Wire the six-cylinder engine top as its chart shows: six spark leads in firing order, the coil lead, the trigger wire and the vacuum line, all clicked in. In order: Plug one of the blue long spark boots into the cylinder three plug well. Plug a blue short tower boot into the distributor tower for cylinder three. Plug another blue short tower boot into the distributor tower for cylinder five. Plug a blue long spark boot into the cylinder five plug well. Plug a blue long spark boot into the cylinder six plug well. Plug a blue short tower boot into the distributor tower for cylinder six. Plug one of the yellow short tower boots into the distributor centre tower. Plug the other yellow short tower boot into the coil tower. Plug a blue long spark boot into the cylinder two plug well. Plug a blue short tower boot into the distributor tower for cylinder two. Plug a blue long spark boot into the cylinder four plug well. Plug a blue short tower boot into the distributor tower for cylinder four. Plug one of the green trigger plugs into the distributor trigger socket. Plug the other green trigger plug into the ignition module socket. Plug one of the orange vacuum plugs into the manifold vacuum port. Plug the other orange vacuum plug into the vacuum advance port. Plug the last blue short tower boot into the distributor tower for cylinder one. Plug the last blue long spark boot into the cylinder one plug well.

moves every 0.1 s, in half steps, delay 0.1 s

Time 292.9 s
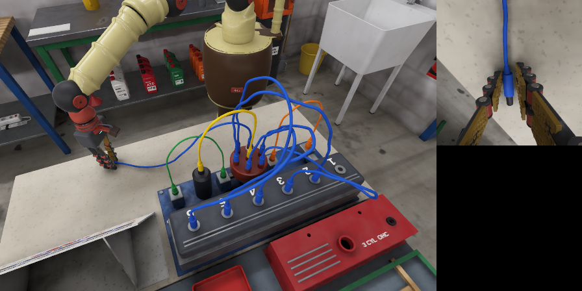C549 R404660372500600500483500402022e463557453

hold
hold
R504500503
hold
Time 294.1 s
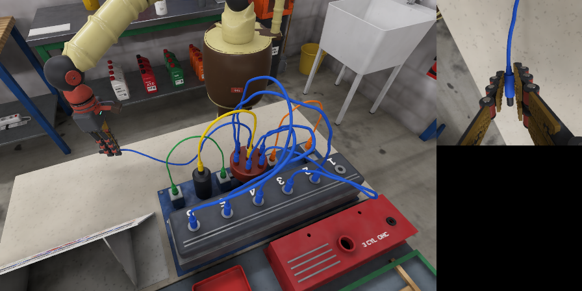C549 R414643373507600500511499401014e467544456

R572466532503448496500
R573468533503448496500
R574468535503446496500
R575470537503446496500
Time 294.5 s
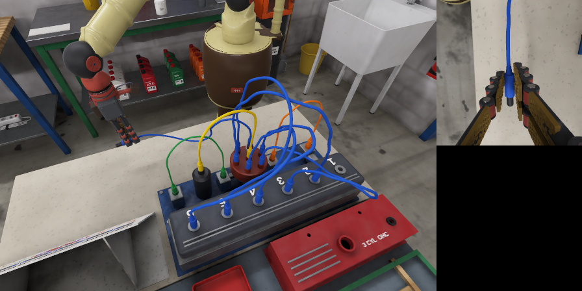C549 R429636379508600504548499412014e475531460

R575470537504448498500
R574470535504448498500
R574470535505446497500
R575472534505446497500
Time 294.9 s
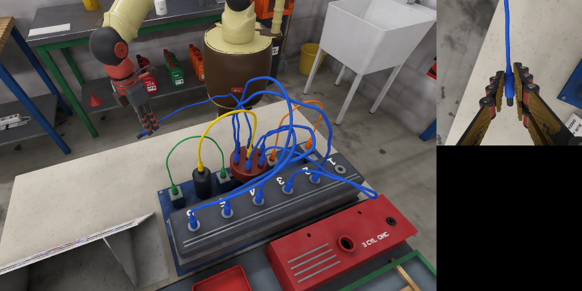C549 R444631386507599508578500437014e484520466

R575472534504446498500
R578472535504446498500
R578470535506448499500
R580472534506448499500
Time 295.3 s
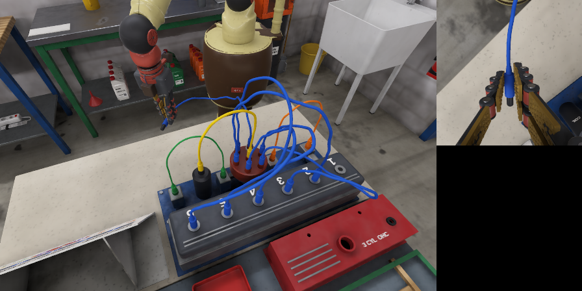C549 R460625393504599513596500472014e494511471

R583474532506448499500
R585474531507448501500
R588476532509448500500
R590476531509448500500
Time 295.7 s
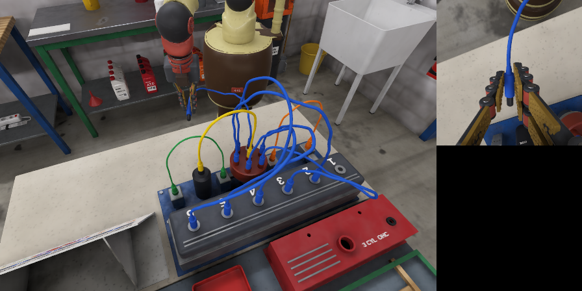C549 R477620400498598517600501510014e505504477

R591478530510448501500
R596478530511448503500
R600482530511448503500
R604484528510450506500
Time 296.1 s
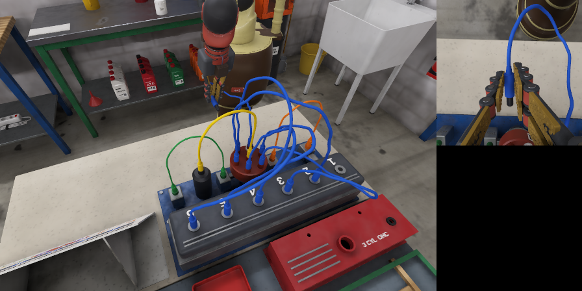C549 R497616406488597522588501547014e516499482

R606486527511450508500
R609486525512452509500
R613490523512452509500
R615492520511454512500
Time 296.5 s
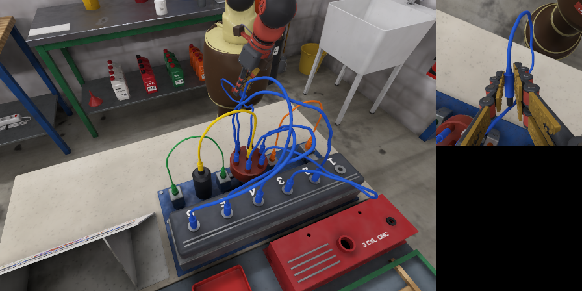C549 R520614410473594522565501576015e528496486

R613494516510456515500
R613494507510456519500
R613494498511456521500
R611492487509458525500
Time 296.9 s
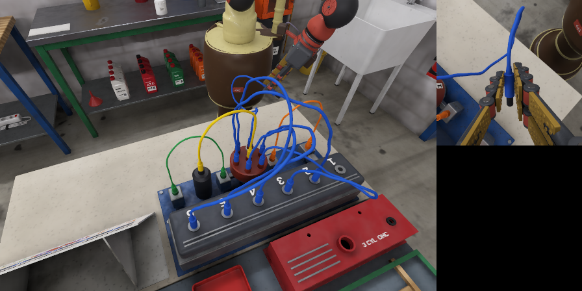C549 R545613412454587517536501593015e542498485

R607492476508458527500
R603492463505460531500
R597494452503462535500
R587492437499464539500
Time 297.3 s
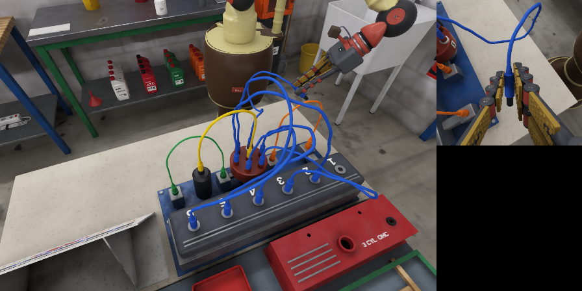C549 R568612405433574505507499600015e561506479

R580490425497466540500
R571490412493470542500
R562492405491472541500
R553494401489472542500
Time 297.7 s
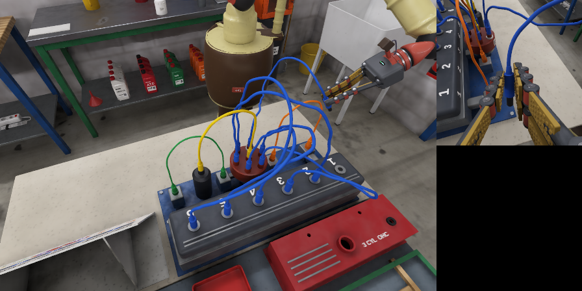C549 R584610391417554489486499599014e580524470

R544494401486472542500
R534496402483472541500
R525500403484470538500
R507506408484470534500
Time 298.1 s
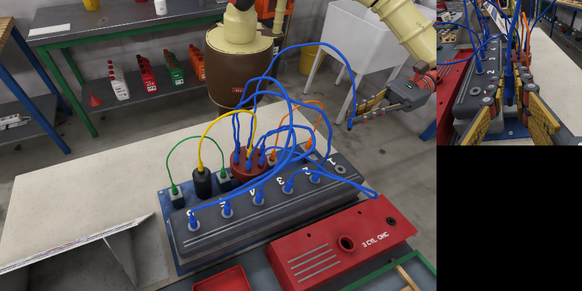C549 R596610367408523467466500594014e593547462

R486514415484470529500
R459522429488472520500
R441526446492476511500
R440522460495482507500
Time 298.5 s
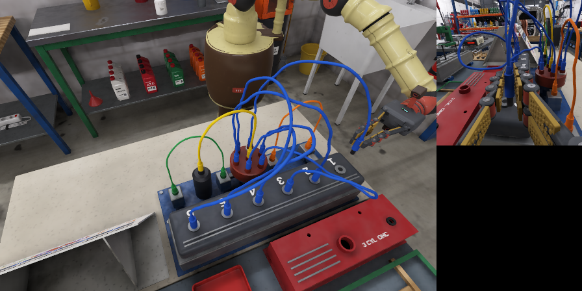C549 R595614352413504451450500587014e593560457

R449520469497486504500
R468512483498492501500
hold
hold
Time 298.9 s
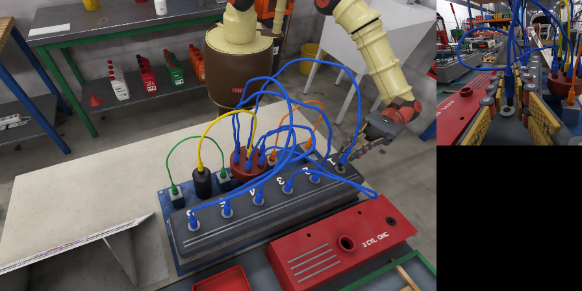C549 R585619345419499441441500581014e588558454

R496494502
hold
hold
hold
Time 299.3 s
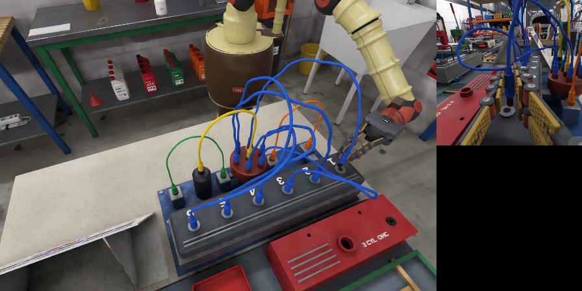C549 R585619345419500442442500581014e588558454

R502500499
R506504494
R504508495
R500508500
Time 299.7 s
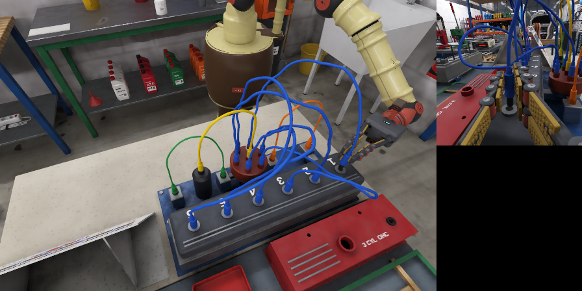C549 R586620344419500442442500581014e588560454

R497508504
R496506505
hold
hold
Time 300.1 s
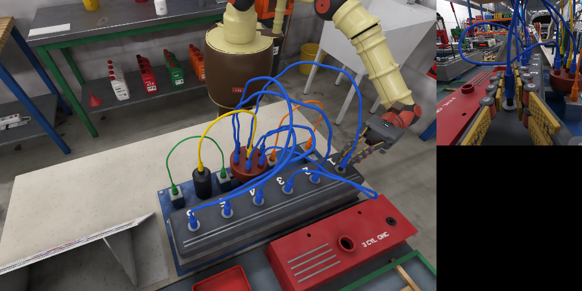C549 R586622344419500441441500581014e588562453

R496498500
hold
R496496502
R496502502
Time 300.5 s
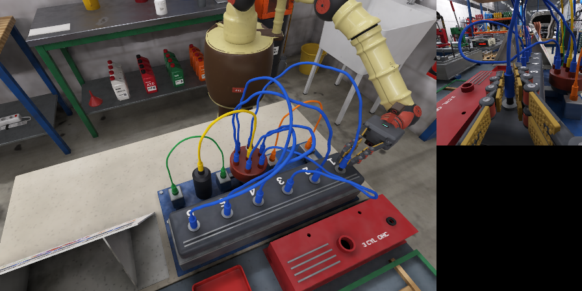C549 R586622344419500442442500581014e588562453

R496510502
R496516502
R496520502
R496518502
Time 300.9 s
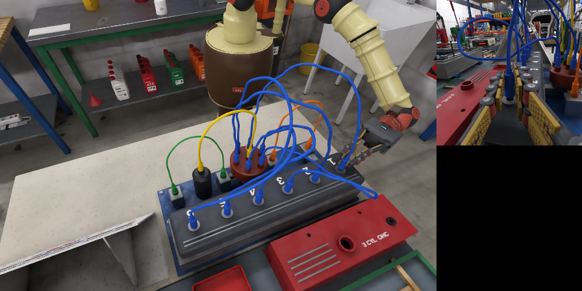C549 R586625344419499442442500581014e589564453

R496520500
R496518500
Re493538508
R494500501
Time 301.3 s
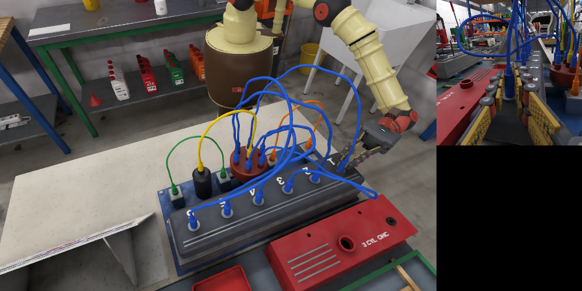C549 R586626344419499442442500581014e589567453

R494492501
R494490501
hold
hold
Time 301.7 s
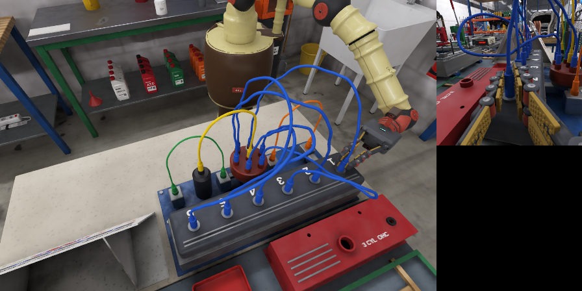C549 R586626344419500442442499581014e588567454

hold
hold
hold
hold
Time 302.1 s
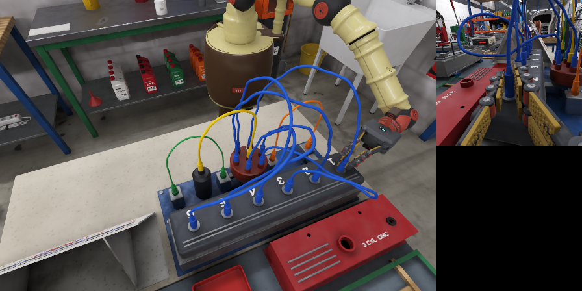C549 R586626344419500441441500581014e588566454

hold
R497496504500500500500
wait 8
R497496504500500500515
hold
hold
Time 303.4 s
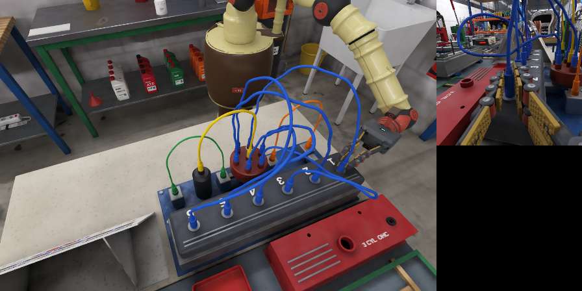C549 R586626344419500441441500581014e588566454

hold
hold
hold
hold
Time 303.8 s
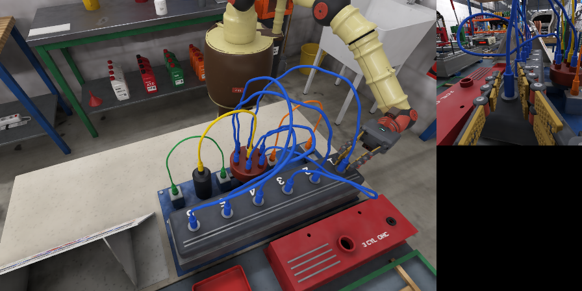C549 R586626344419500441441500581027e588566454

hold
R507492508
R522488520
R539484534501502497500
R552480545503504496500
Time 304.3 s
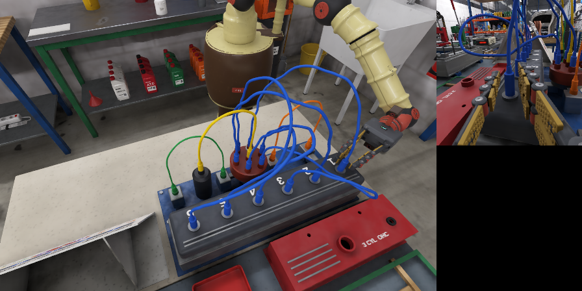C549 R589626345419500441441500581030e590566455

R561476549503508494500
R563474550506510490500
R558474544506510490500
R545478537505508493500
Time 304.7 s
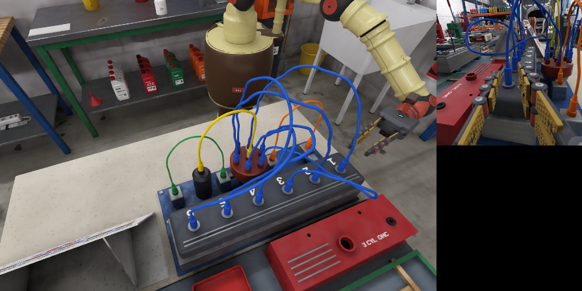C549 R601622354416505445445500584030e596564459

R528486526504506495500
R509490513
hold
hold
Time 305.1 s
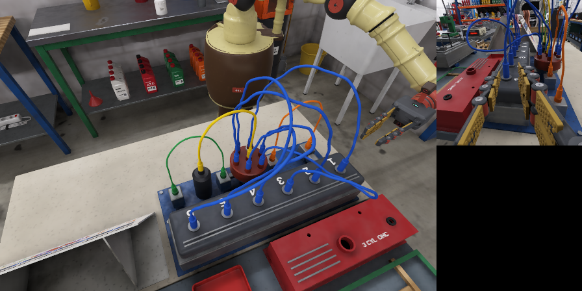C549 R609619360415510449449499586030e600564462

hold
hold
hold
R498494505
hold
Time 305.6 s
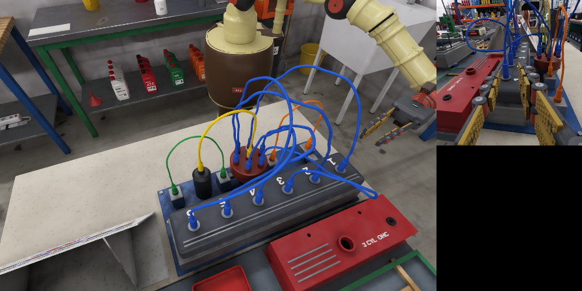C549 R609619360414510449449499586030e600564462

hold
hold
R487490527502502495540
R476484556504504491540
R465472583507506487540
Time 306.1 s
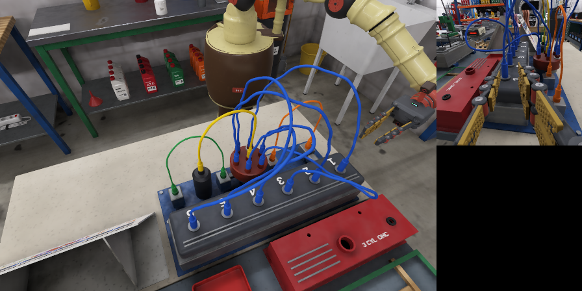C549 R609619360414510449449499586030e600562462

R460472599508510485540
R459470609509512484540
R454472613511512483540
R454472616510514481540
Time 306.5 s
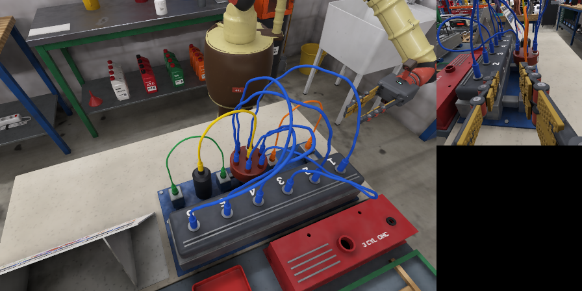C549 R600614381414522454453500588037e595540472

R453472619509514479540
R453470619510514481540
R452470617510514481540
R452470617510514481540
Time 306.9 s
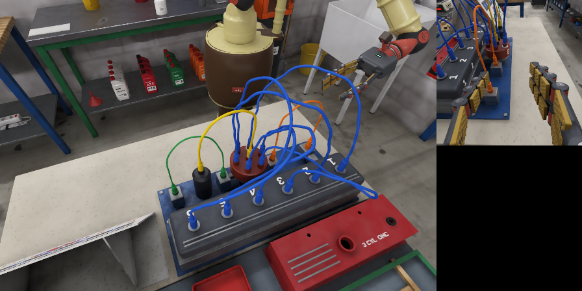C549 R592610402415535461459501591067e585519485

R454470616509514479540
R455474611510514481540
R459474602509512484534
R465480583506512485500
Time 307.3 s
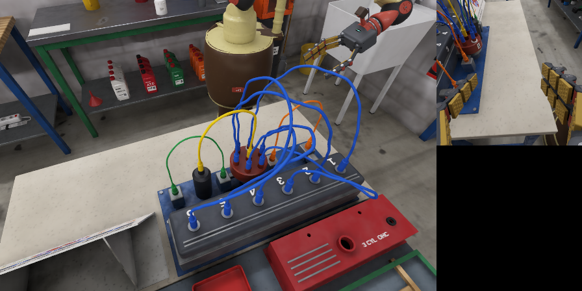C549 R582604429418550471467501594107e573503499

R475482563505510488500
R486490537
hold
hold
